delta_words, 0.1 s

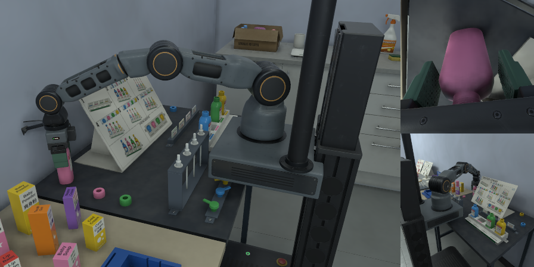R -413 523 899, 1 100 0, -26 0 97, 74. Base. Camera 609, 1 44 90, 100 -2 0

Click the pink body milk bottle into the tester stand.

R right 0 tipaway 0 close 26 B500500500
